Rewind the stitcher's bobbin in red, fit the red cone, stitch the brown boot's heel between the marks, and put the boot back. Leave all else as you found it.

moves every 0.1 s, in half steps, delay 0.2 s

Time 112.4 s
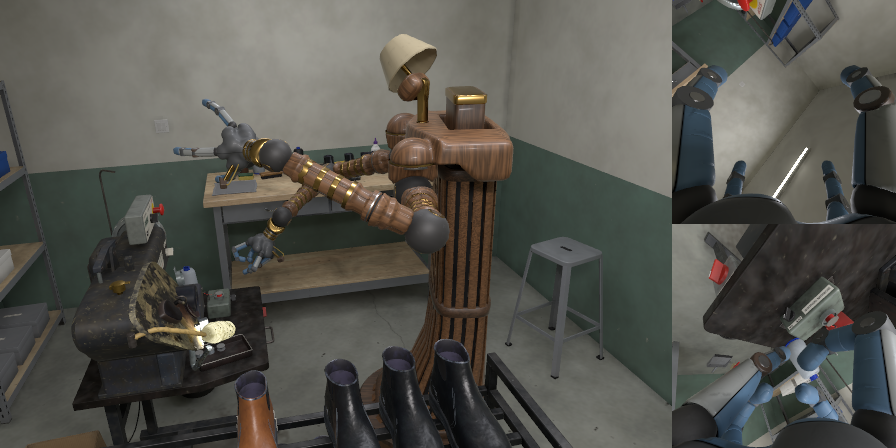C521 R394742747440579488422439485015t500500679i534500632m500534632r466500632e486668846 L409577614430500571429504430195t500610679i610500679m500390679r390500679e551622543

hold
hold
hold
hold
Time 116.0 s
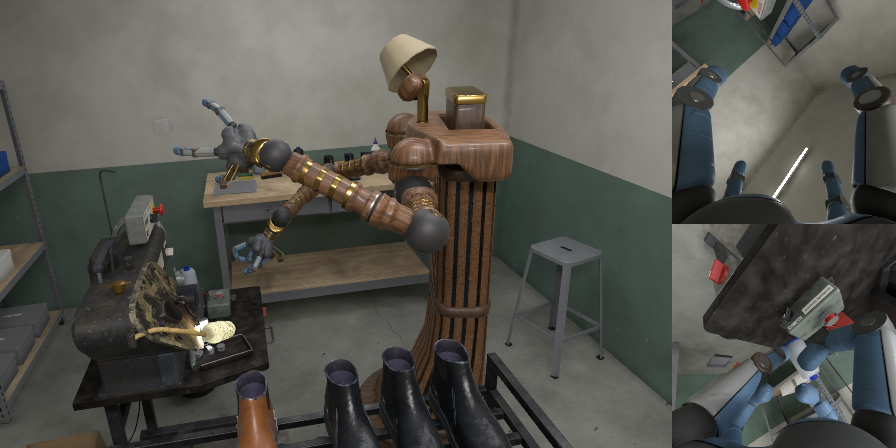C521 R394742747440579488422439485015t500500679i534500632m500534632r466500632e486668846 L409577614430500571429504430195t500610679i610500679m500390679r390500679e551622543

hold
hold
hold
hold
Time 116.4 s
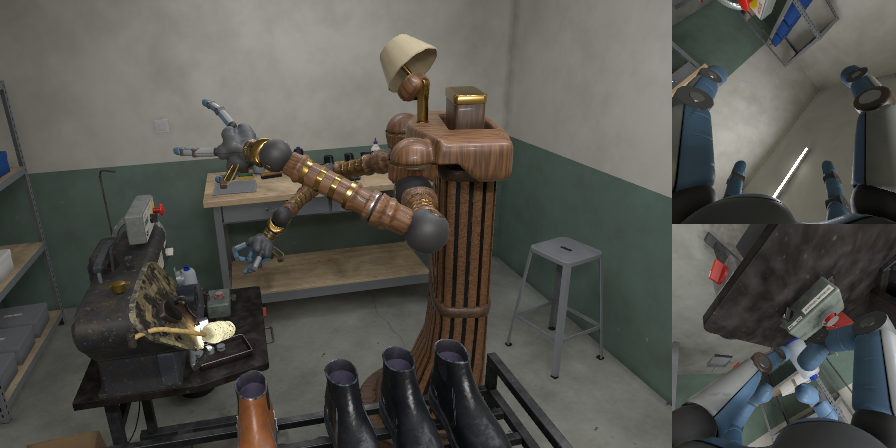C521 R394742747440579488422439485015t500500679i534500632m500534632r466500632e486668846 L409577614430500571429504430195t500610679i610500679m500390679r390500679e551622543

hold
hold
hold
hold
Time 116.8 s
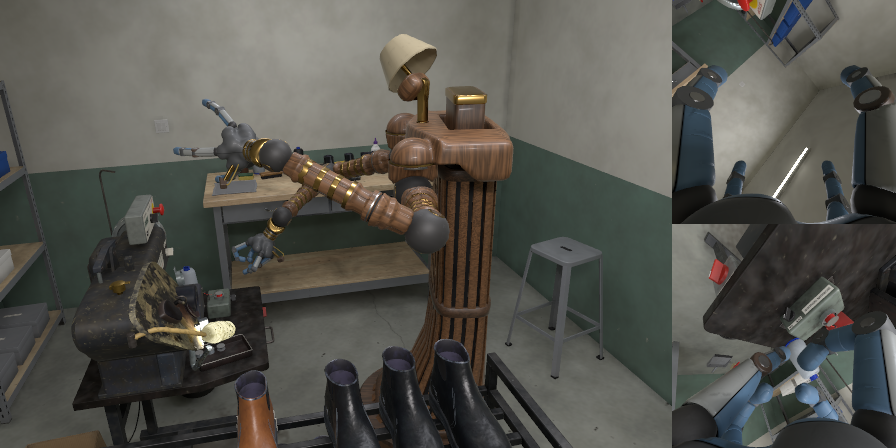C521 R394742747440579488422439485015t500500679i534500632m500534632r466500632e486668846 L409577614430500571429504430195t500610679i610500679m500390679r390500679e551622543

hold
hold
hold
hold
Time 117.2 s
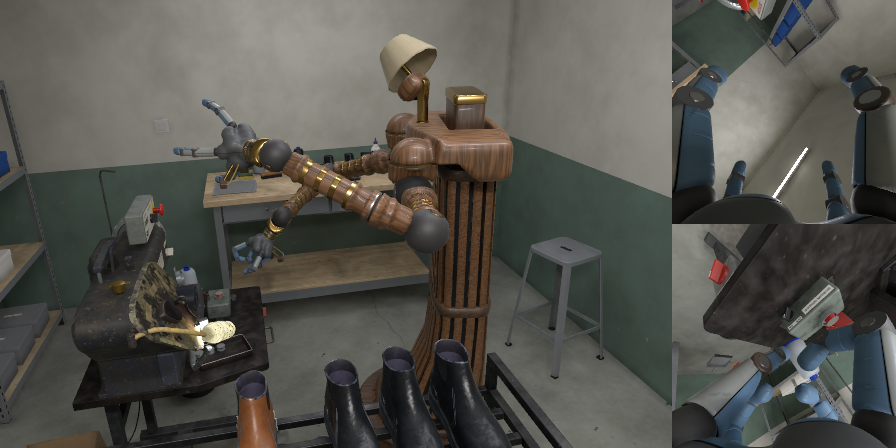C521 R394742747440579488422439485015t500500679i534500632m500534632r466500632e486668846 L409577614430500571429504430195t500610679i610500679m500390679r390500679e551622543

hold
hold
hold
hold
